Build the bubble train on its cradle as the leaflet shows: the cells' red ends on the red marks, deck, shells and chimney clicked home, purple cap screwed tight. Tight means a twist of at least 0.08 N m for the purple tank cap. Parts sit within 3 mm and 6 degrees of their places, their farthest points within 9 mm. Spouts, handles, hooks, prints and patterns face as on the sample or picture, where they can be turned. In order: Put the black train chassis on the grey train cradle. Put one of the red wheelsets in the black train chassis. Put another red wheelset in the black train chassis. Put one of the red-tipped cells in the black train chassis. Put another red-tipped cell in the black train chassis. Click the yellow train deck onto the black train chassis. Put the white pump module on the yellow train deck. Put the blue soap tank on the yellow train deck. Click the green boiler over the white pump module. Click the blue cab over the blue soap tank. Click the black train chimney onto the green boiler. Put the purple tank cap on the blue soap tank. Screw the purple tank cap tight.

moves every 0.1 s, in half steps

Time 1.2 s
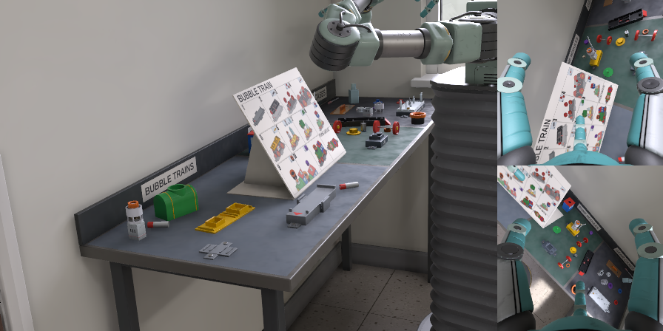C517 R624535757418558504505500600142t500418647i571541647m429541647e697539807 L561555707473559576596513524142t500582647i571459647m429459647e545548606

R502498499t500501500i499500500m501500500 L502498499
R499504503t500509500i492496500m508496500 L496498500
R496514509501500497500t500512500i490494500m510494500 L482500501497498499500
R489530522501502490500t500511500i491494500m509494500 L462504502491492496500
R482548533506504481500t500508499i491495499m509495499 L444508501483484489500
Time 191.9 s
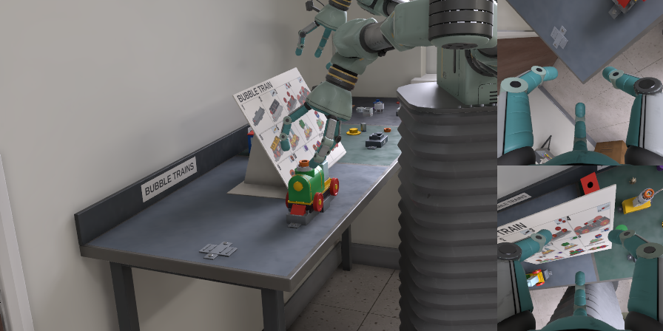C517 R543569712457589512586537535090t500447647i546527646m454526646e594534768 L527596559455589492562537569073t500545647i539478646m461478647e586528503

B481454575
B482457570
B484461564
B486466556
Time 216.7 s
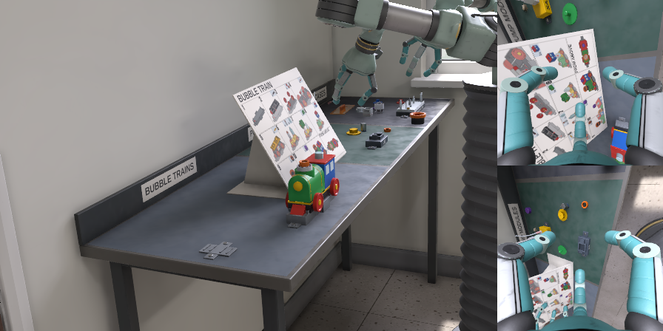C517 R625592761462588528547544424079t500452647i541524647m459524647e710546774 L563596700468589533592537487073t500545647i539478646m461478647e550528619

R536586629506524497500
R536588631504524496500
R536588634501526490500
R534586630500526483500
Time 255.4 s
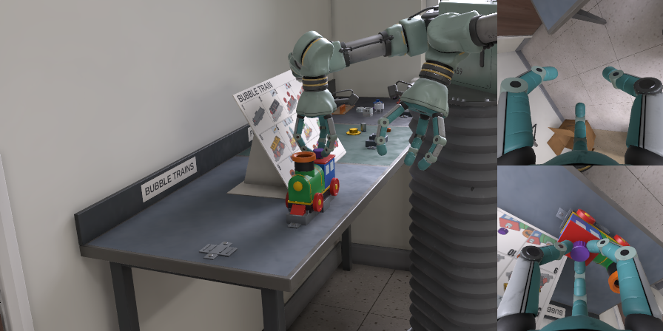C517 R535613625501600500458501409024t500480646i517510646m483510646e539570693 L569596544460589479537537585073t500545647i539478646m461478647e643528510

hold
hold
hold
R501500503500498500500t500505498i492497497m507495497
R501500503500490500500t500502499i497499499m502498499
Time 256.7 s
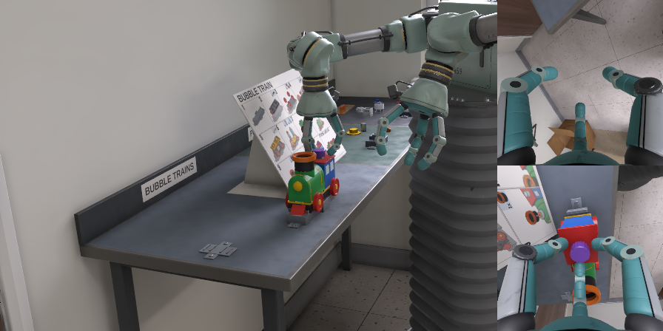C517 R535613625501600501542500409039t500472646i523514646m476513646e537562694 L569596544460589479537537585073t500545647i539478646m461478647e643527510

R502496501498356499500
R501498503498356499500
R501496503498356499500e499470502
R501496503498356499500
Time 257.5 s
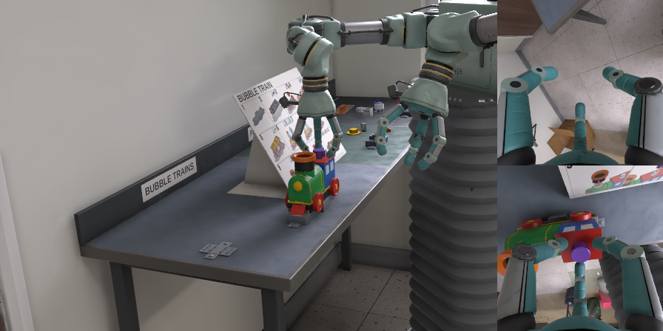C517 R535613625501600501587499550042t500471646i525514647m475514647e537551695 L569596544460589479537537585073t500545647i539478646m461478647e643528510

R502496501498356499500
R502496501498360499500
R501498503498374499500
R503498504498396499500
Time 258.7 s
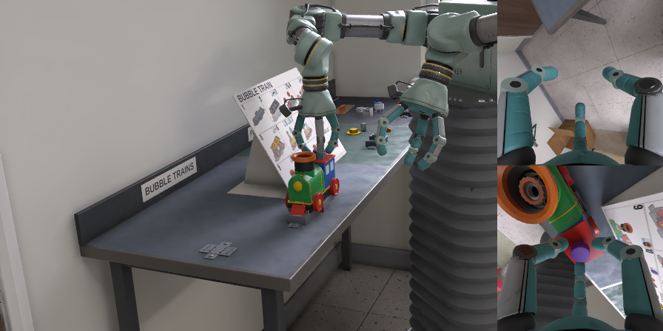C517 R535613625501600501499499600038t500473647i524514647m476513647e538544694 L569596544460589479537537585073t500545647i539478646m461478647e643528510

R503498504500508500500t500510500i495497500m505497500
R501498503500514500500t500506500i495497500m505497500
R501498503500534500500m502499499
R501498503500562500500t500504498i496497497m506497497
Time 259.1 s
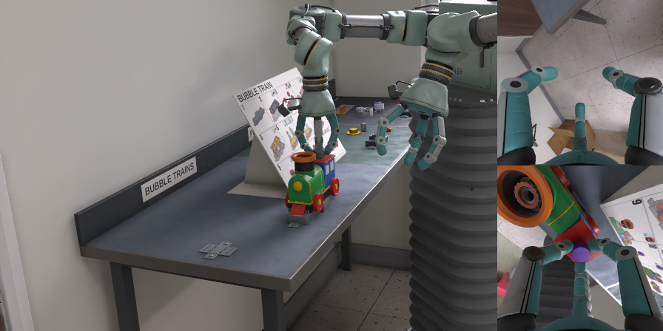C517 R535613625501600501510499600027t500480647i519511647m481511647e538544694 L569596544460589479537537585073t500545647i539478646m461478647e643528510

R501498503500596500500t500507497i493496496m509495496e497528501
R501498503502622501500
R502498501502638501500i493497497m507495497
R504498502502648501500i492497497m507494497
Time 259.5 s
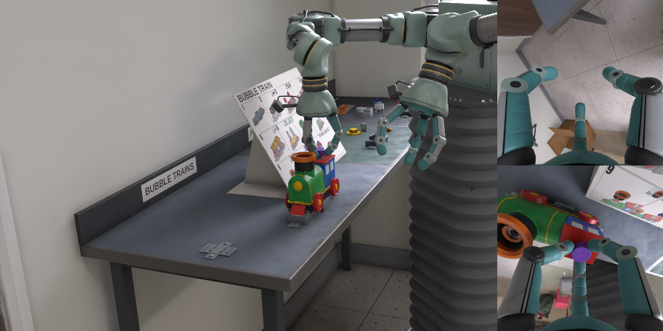C517 R535613625501600501567498574025t500481647i519510646m483511646e537548694 L569596544460589479537537585073t500545647i539478646m461478647e643528510

R504498502502650501500t500507497i491496496m508494496
R503498504502652501500t500508496i490496495m509493495
R501498503504652502500m510493495
R501500503504652502500i490495496e501542498
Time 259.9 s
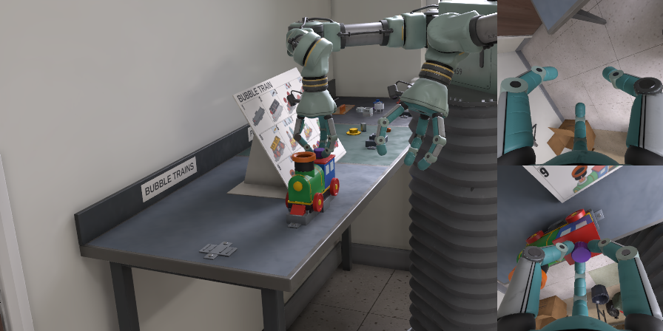C517 R535613625501600501600499501024t500481646i518511646m482510646e537553695 L569596544460589479537537585073t500545647i539478646m461478647e643528510

R501498503504652502500
R503498504502652501500
R503498504502654501500
R504498502502654501500
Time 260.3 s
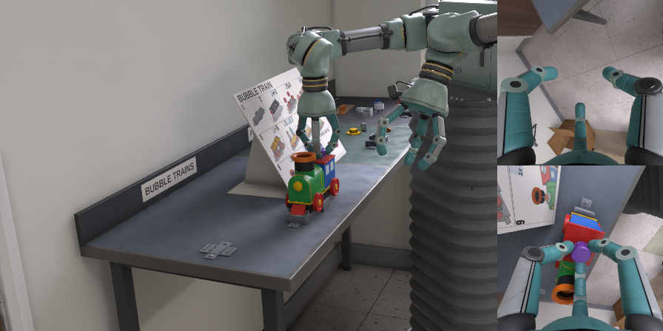C517 R535613625501600501569500427024t500481646i518511646m482510646e537560694 L569596544460589478537537585073t500545647i539478646m461478647e643527510

R502498501502652501500
R502498501502648501500
R501498503502634501500
R501498503502612501500
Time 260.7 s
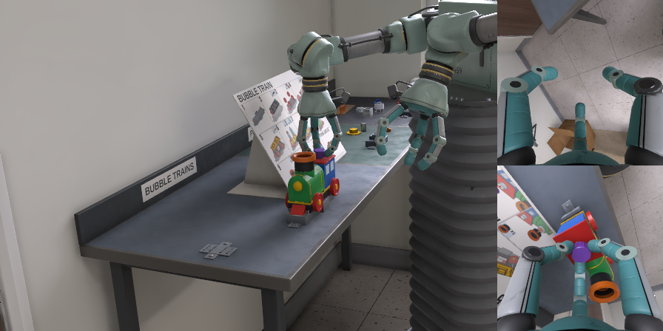C517 R535613625502600501498501400024t500481646i518510646m482510646e538566694 L569596544460589479537537585073t500545647i539478646m461478647e643527510

R501498503502576501500
hold
hold
hold
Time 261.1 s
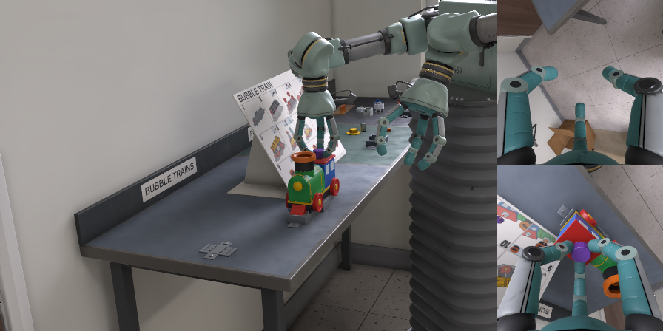C517 R535614625501600501473501404024t500481646i518510646m482510646e538568693 L569596544460589479537537585073t500545647i539478646m461478647e643527510

hold
hold
R501498503500498500500t500506498i493496497m507495497
R501498503500490500500t500502499i498499499m502498499
R503498504500466500500t500499500i501500500m499500500
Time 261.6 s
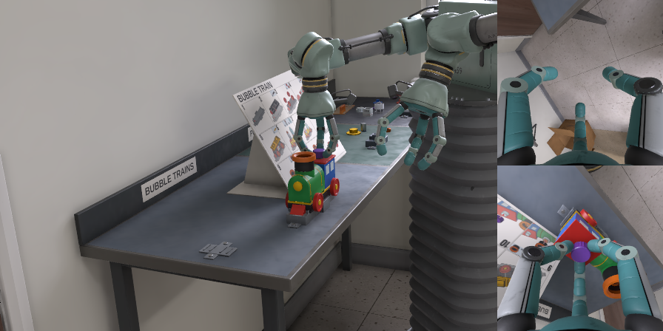C517 R535614625501600501476502403025t500480646i519510646m482510646e538568693 L569596544460589479537537585073t500545647i539478646m461478647e643527510

R504498502498438499500t500498500i502501500m498501500
R504498502498404499500t500497500i503502500m498502500e497484501
R501498503498376499500t500496500i504502500m497503500
R501498503498360499500t500493500i504503500m495503500
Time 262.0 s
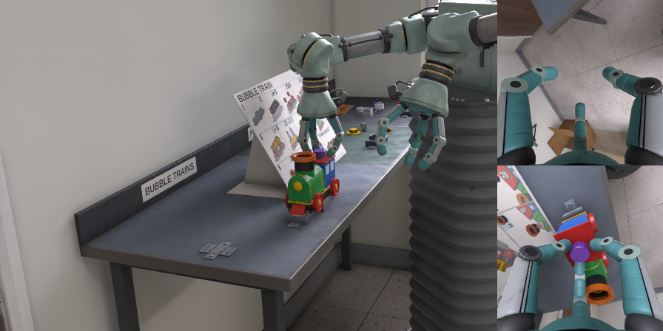C517 R535614625501600501527501404033t500476647i522512646m479512646e538565693 L569596544460589479537537585073t500545647i539478646m461478647e643528510

R501496503498352499500i503502500m496503500
R501496503496348498500m497502500
R501496503496346498500i501501500
R503498504496346498500
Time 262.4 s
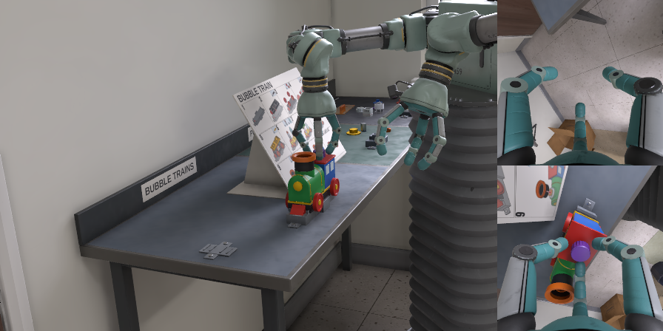C517 R535614625501600501589499454041t500471646i525514646m475514646e537559694 L569596544460589479537537585073t500545647i539478646m461478647e643528510

R503498504498346499500
R501498503498346499500
R502498501498346499500
R502496501498346499500
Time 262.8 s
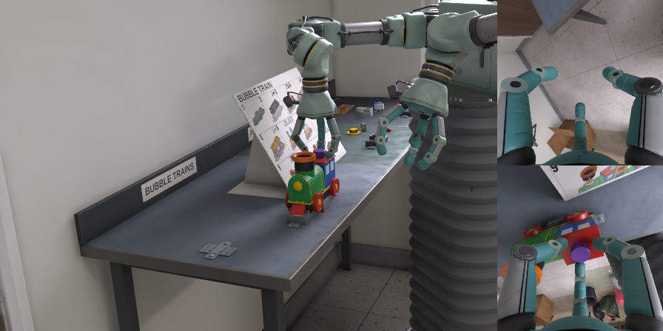C517 R535614625501600501597498525041t500471646i525514646m475514646e537552694 L569596544460589478537537585073t500545647i539478646m461478647e643528510

R502496501496346498500
R501496503496346498500
R501498503496346498500e502478496
R501498503498346499500
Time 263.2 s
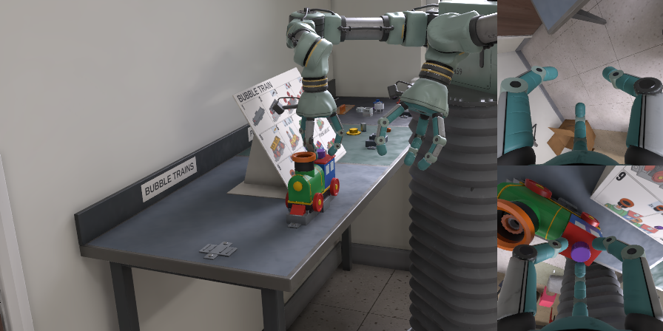C517 R535614625501600501537499593041t500471646i525514646m475514646e537547694 L569596544460589479537537585073t500545647i539478646m461478647e643528510

R503498504498346499500
R503496504498346499500
R501496503496348498500
R501498503496364498500
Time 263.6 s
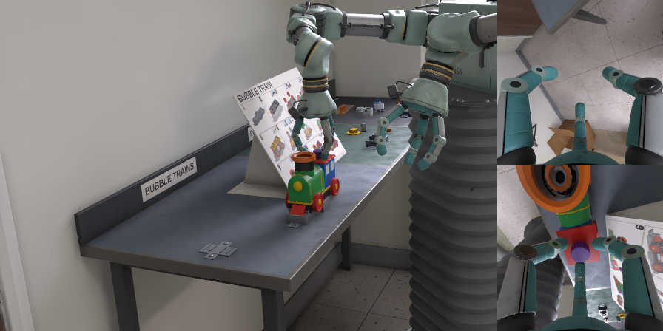C517 R535614625501600501466499594041t500471646i525514646m475514646e538543693 L569596544460589479537537585073t500545647i539478646m461478647e643528510

R501498503498386499500
R503498504498424499500
hold
hold
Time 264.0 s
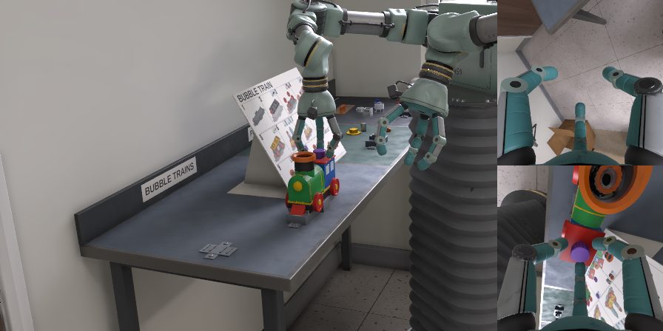C517 R535614625501600501424501565041t500471646i525514646m475514646e538540693 L569596544460589479537537585073t500545647i539478646m461478647e643528510

R501498503
hold
hold
R501498503500502500500t500504500i497498500m503498500
R503498504500506500500t500508500i494496500m507496500
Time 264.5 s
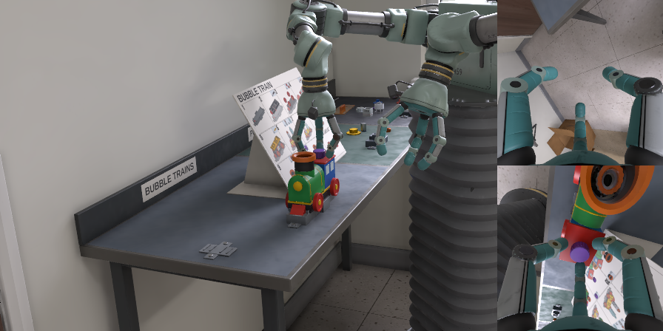C517 R535614625502600501424501564040t500472646i524514646m476514646e538540693 L569596544460589479537537585073t500545647i539478646m461478647e643528510

R503498504500508500500t500503499i496497499m504497499
R503498504500514500500t500502500i498499500m502499500
R501498503501534503500t500504500i496498500m504498500
R502498501501562503500t500504501i497499501m503499501
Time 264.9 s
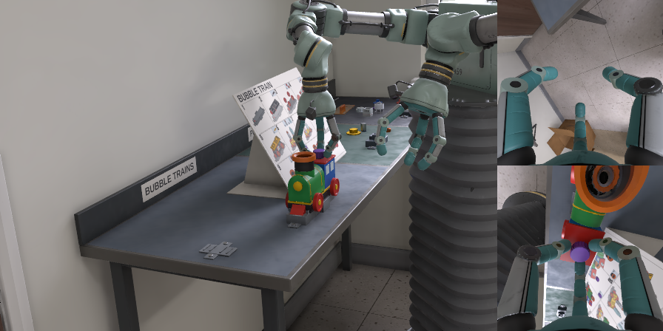C517 R535614625502600501429500570029t500478646i520511646m480511646e538541693 L569596544460589479537537585073t500545647i539478646m461478647e643528510

R502498501502596501500t500504500i496498500m504498500
R502498501502624501500t500502499i497499499m502498499
R501498503502642501500t500505497i493496496m506495496e496532500
R501498503502650501500t500508496i489494494m510493494
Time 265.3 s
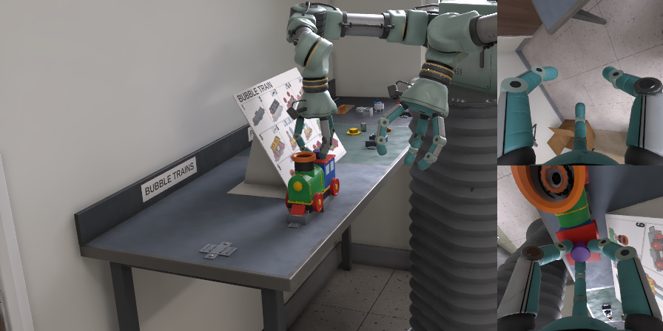C517 R535614625501600501480499598025t500480646i518510647m482511647e538543693 L569596544460589479537537585073t500545647i539478646m461478647e643528510

R501498503501652503500
R503498504501654503500i491495496
R503498504501654503500m509495496
R503498504502654501500
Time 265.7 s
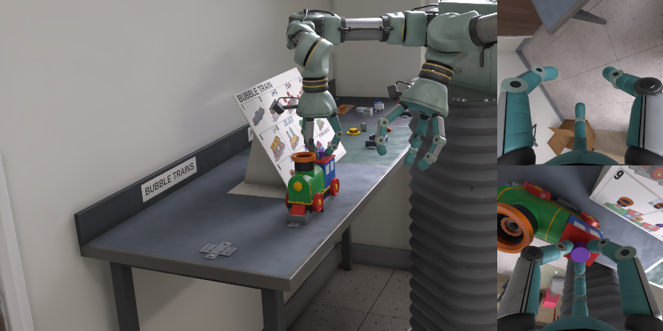C517 R535614625501600501558499581024t500480646i518510646m482510646e537548694 L569596544460589478537537585073t500545647i539478646m461478647e643527510

R501498503502654501500
R502498501502654501500
R502498501502654501500
R502498501502654501500e500544496 Le497500501
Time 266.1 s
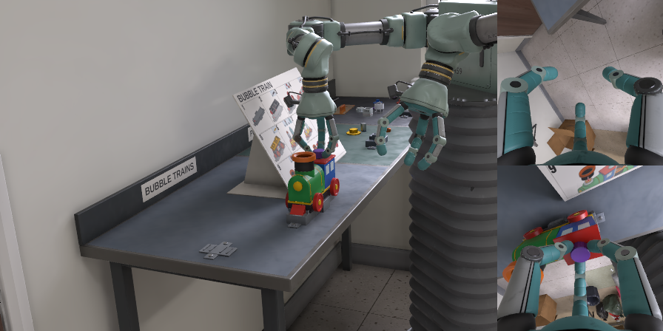C517 R535614625501600501599499512024t500480646i518510646m483510646e537553695 L569596544460589479537537585073t500545647i539478646m461478647e643527510

R501498503502654501500
R503500504502654501500
R503498504502654501500
R504498502502652501500
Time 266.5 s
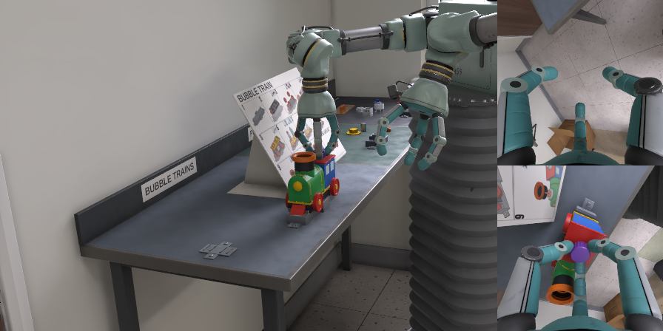C517 R535614625501600501575500434024t500480646i518510646m483510646e537560695 L569596544460589479537537585073t500545647i539478646m461478647e643527511

R504498502502636501500
R501498503502614501500
R501498503502576501500i488497495m507492496
hold
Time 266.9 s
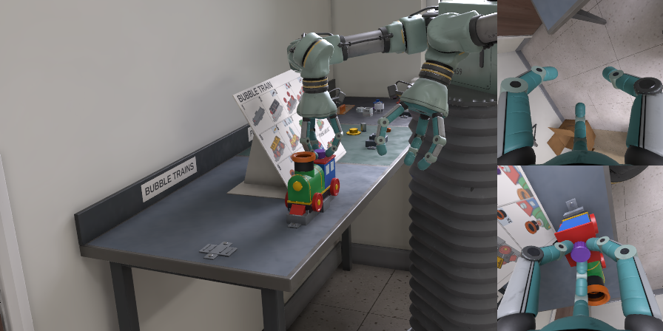C517 R535614625501600501520501402024t500480646i520507646m484513646e538564694 L569596544460589479537537585073t500545647i539478646m461478647e643527511

R501498503500518500500i487500495m505490496
hold
Ri487501495m505489496
hold
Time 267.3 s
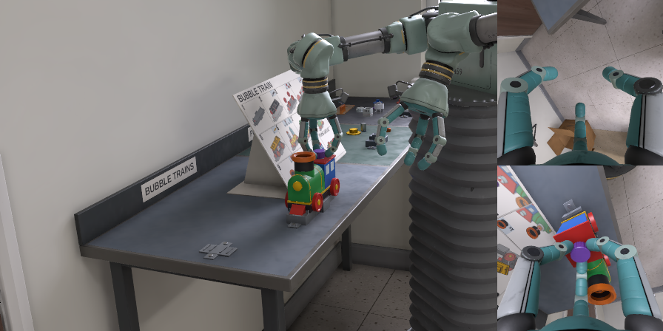C517 R535614625501600501513501401024t500480646i519507646m484512646e538565694 L569596544460589479537537585073t500545647i539478646m461478647e643527511

R501498503500504500500i487502496m504488496
R501498503500512500500
R501498503500522500500t500506497i488502496m504489496
R501498503500530500500i489501496
